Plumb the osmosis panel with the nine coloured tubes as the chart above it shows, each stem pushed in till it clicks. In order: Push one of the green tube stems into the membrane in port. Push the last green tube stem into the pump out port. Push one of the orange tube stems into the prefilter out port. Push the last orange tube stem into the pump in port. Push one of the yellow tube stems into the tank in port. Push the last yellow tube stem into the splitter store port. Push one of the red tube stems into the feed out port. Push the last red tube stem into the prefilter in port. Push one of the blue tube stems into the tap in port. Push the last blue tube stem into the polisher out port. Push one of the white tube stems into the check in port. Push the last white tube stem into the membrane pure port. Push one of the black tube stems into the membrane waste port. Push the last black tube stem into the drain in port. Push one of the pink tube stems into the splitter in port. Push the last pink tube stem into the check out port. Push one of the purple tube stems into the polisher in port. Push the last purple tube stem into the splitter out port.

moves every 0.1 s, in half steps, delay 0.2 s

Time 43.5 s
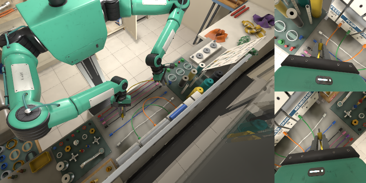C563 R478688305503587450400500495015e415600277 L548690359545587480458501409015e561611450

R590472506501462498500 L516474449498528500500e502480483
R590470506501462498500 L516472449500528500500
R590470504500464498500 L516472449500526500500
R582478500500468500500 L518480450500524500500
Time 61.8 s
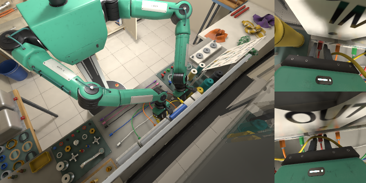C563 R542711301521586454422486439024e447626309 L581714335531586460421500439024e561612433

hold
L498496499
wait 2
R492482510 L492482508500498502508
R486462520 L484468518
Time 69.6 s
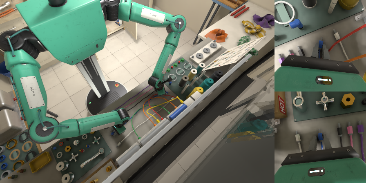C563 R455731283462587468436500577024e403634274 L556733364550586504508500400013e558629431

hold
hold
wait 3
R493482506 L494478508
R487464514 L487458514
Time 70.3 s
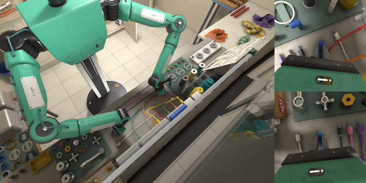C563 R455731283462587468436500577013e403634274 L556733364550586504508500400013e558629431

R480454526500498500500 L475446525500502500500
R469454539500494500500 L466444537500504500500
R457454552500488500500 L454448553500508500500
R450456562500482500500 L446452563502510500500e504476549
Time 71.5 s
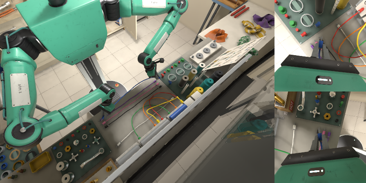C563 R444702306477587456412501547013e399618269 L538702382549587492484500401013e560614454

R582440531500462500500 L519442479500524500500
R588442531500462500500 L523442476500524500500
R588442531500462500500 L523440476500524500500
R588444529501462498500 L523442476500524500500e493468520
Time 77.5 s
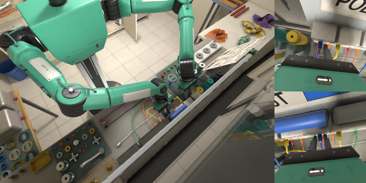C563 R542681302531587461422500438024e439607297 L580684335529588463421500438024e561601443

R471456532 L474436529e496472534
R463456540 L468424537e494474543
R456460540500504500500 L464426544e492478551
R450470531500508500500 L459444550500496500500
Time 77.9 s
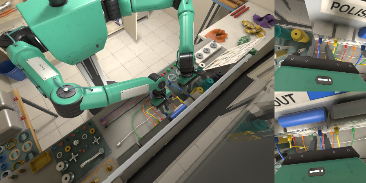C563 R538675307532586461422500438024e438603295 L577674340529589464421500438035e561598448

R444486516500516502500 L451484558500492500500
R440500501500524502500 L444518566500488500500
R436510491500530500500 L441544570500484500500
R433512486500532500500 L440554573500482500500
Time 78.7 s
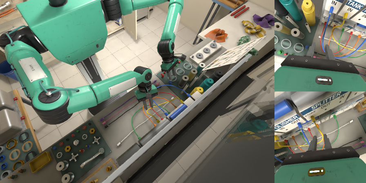C563 R514673309518587453406501466024e430598288 L556678367536588468433500426035e557601470

R435520473500534502500 L465546548502482500500
R440526466500536500500 L483538529500482500500
R440530457500538500500 L500534515500480500500
R443530454500538500500 L509530504500480498500
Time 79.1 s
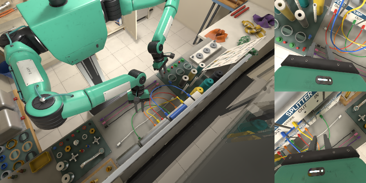C563 R500677305505587451400501490024e426600284 L547689379540588473443501418035e555606475

R443530454500538500500 L515526500500480498500
R443530454500540500500 L515526500500480500500
R443530454500540500500 L515526500500480500500
R443532454500538500500 L514526499500480498500
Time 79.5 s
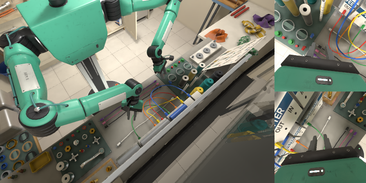C563 R488684296491587451402501519024e419604279 L550696380544587479456500410035e557608471

R443532454500538500500 L514524499500480498500
R443530454500538500500 L512524499500480500500
R443530454500538500500 L515526500500480500500e506508467
R446532456500538500500 L514526499500480498500e508506465
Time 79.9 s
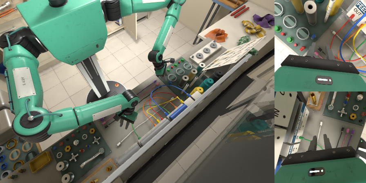C563 R477691286478587456411501546024e412609275 L553702380547587486470500405035e558610465

R449536459500538500500 L516528496500480498500
R455540460500536500500 L518534489500482498500
R472552464500528500500 L524542473500486500500
R489568472500520500500 L532550455500490500500
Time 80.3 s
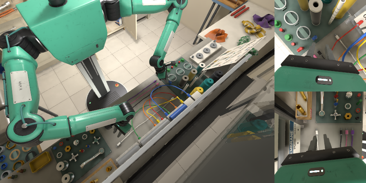C563 R466699276466587464428501569024e404614271 L557708379549587493484501401035e559612459

R502576477500514500500 L534554440500492500500
R512572481500508500500 L532552432
R511560485500504500500 L523538426498498499500
R508546490 L514524426
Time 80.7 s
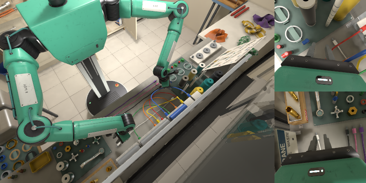C563 R464714270461587470439500579024e404623272 L564720369549587497492501400035e560618446

R504532493 L507514438e493512432
R502520493 L503506456500500500500
R501510498500500498500 L502500475
hold
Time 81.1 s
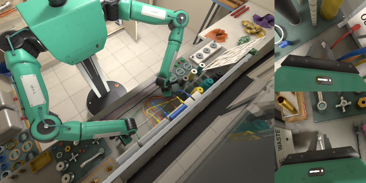C563 R466723268460587470440500580024e408630275 L568726355550587496492500400035e559622431

hold
L498496500
L498496499500500500508
hold
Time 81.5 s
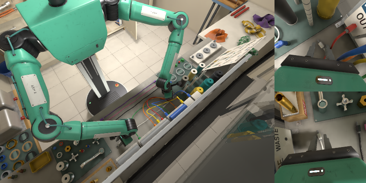C563 R467724268461587470440500580024e408631276 L568726353550587496492500400035e559623428

hold
hold
R496498501 L498500500
L503514495
L506528490
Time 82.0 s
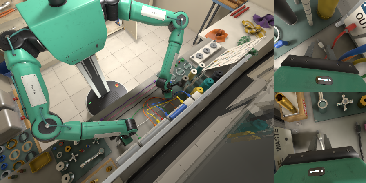C563 R467724268461587470440500580024e408631276 L568726353550587496492500400043e559623428

L504530491
L499526496
L496516501
hold
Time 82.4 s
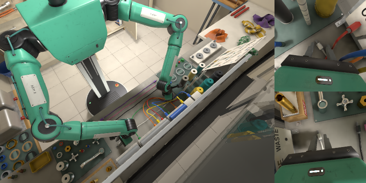C563 R467724267461587470440500580024e408631276 L569731351550587496492500400043e558625425

hold
hold
L496500501500502500460
L496500501500502500460
L496500501502500500460
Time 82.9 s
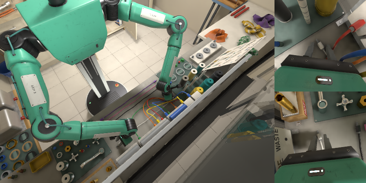C563 R467724268461587470440500580024e408631276 L569733351550587496492500400043e558627425

hold
hold
hold
hold
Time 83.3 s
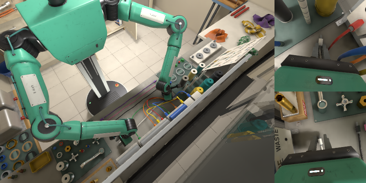C563 R466724268461587470440500580024e408631276 L569732351550586496492500400013e558626425

hold
R509508504500492500500
R520516505500486500500
R520520507500488500500
R514522507500492500500
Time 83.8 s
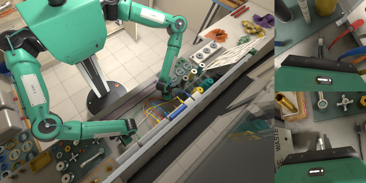C563 R467725268461587469438500578024e409631276 L569732351550586496492500400013e558626425

R508522506
R503516503
R500508502
hold
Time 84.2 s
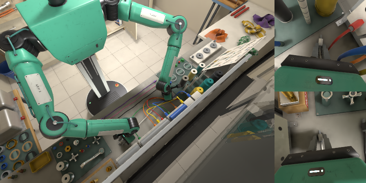C563 R471730269463587467433500574024e412634279 L569732351550586496492500400013e558626425

hold
hold
R498498500500500500476
hold
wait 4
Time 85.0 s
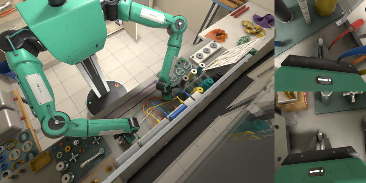C563 R471731269463587467433500574024e413635280 L569732351550586496492500400013e558626425

hold
hold
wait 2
R495484505 L495484505
R490468511 L488462511
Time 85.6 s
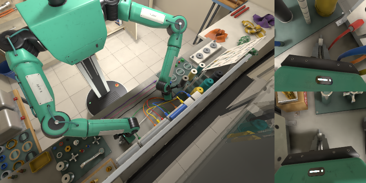C563 R471731269463587467433500574013e413635280 L569732351550586496492500400013e558626425

R481458521500498500500 L479446522500502500500
R469458534500496500500 L469444534
R457464552500492500500 L457454550500504500500
R446472565500488500500 L446466565500508500500
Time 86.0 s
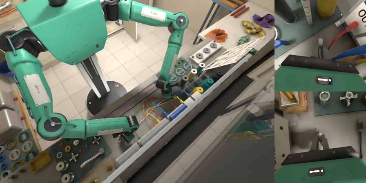C563 R470726272463587466432500574013e410632277 L567726353550587496491500400013e559623429

R439478577500484500500 L439474575500510500500
R436478580500484502500 L434478581500510500500e500488558
R434478583500484502500 L434478581502510500500
R438478580500482500500 L435476576502510500500
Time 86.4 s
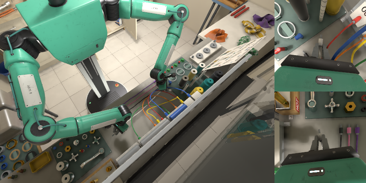C563 R460719285467587463426501567013e404627273 L556718366549587493486500401013e560619442

R449468568500478500500 L443468562502512500500
R464456554500474502500 L452456545500514500500
R483444537500470502500 L463444526500518500500
R496438526500466500500 L471436507500520500500
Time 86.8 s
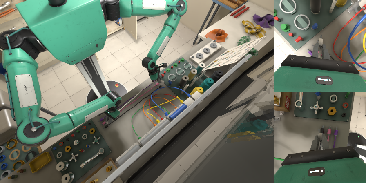C563 R448714302473587458417501556013e401624271 L543713382549587489478500402013e560617455

R507440511500466500500 L472432486502520500500e502468508
R516450496500466500500 L465432468502520500500
R526464479500468500500 L457438445500520500500
R533472469500468500500 L453440427500520500500
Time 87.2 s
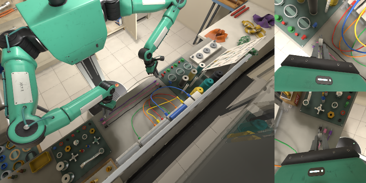C563 R447702308483587453406501535013e402616270 L537700384547587482465500406013e559612462

R536480464500468500500 L451442420500518500500
R536482462500470500500 L448442418500518500500
R536482462500470500500e491466496 L447444419500518500500e499466399
R536482462500470500500 L448446418500518500500
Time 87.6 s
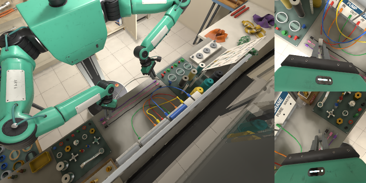C563 R453695302494587450401500511013e400608269 L528687370544587476452500412013e561607448

R536490462500470498500 L454454415500518500500
R536500464500470498500 L459464409500518500500
R536512464500468498500 L465478402500518500500
R536522462500468500500 L471488394500518500500
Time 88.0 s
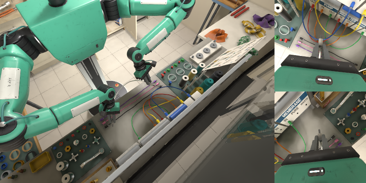C563 R462693294505587450401500489013e397602268 L517676352540587471441501419013e560600428

R534528463500468500500 L475496393498518500500e475494416
R534528463500468500500 L477496392498518500500
R531530459500468498500 L479496394498520500500
R531532459500470498500 L482498395500520502500
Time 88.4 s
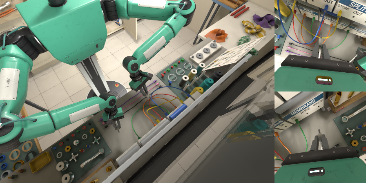C563 R470697286517587453406500466013e395602267 L511674330536587467431501428013e556598409

R533532459500472500500 L488496404498516500500
R533532461500478500500 L498496418498512500500
R535530466500484498500 L509498436498510500500
R534530471500490498500 L516498450
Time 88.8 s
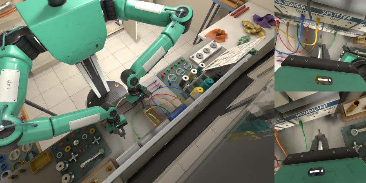C563 R477704276527587458416500446013e394605267 L508673307531587462422500438013e550598395

R530526478500494500500 L516498467500504500500
R521518484500496500500 L513496478
R511510493 L505496488
hold
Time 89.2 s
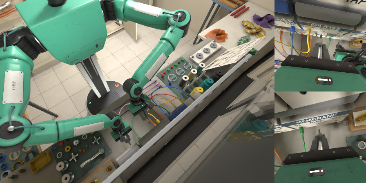C563 R484711269531587460421500439013e397609268 L510673295529587461419500442013e547599390

hold
L499498504
hold
hold
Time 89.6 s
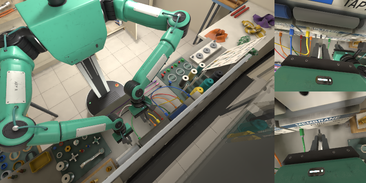C563 R486712268531586461421500438013e398610268 L511673293528587460418500442013e546599389

L501500504
R500498502
hold
hold
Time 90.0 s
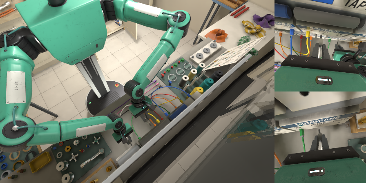C563 R486712268531586461421500438013e398610268 L511673294528587460419500442013e547599389

hold
L499498502
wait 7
R497492497500498500500
R496490493
R500492492
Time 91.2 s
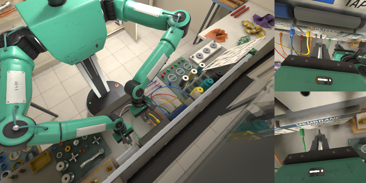C563 R486712268531587461421500438013e398610268 L512674294528587460419500442013e547599390

R504496491500500502500
R508498490
R510498489
hold
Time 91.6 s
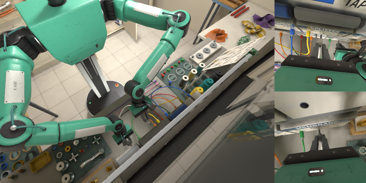C563 R486711265531587461422500438013e397609268 L512674294529587460419500442013e547599390

hold
hold
R500498500
hold
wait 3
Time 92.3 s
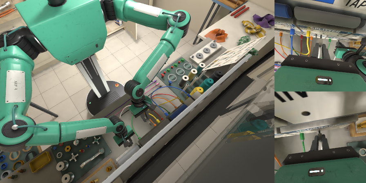C563 R487711264531587461422500438013e398609268 L512674294529587460419500442013e547599390

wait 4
R506498492
R513496484
R516496482500500498500
R517496479e502514501
R515498480
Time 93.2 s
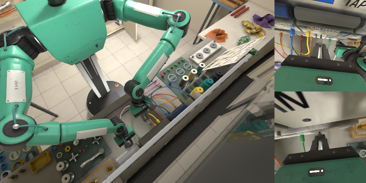C563 R488711263530587462422500438013e399609269 L511673294529587460419500442013e547599390

R511496485
R506498490
R501496498e489514497
hold
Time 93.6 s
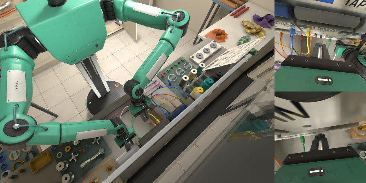C563 R489711262530588462422500438013e399611269 L511673294529587460419500442013e547599390

hold
hold
hold
hold
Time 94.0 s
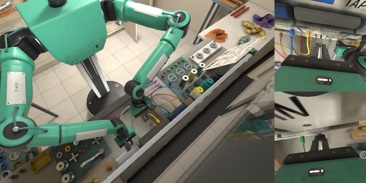C563 R489711262531587462422500438013e397612268 L512674294529587460419500442013e547599390

hold
hold
hold
hold
R501496498
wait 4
R501496498498500499511
hold
hold
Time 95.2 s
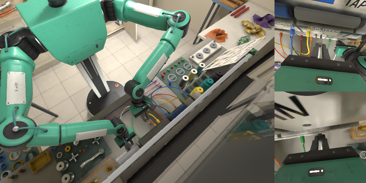C563 R489711262531587462422500438013e397612268 L512673294528587460419500442013e547599390

hold
hold
hold
hold
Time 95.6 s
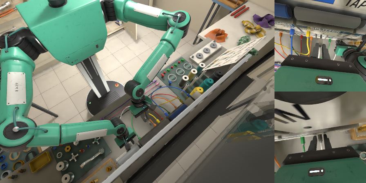C563 R490711262531587461422500438024e397612268 L512674294528587460419500442013e547599390

hold
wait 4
R490486511
R481472521
R468466535
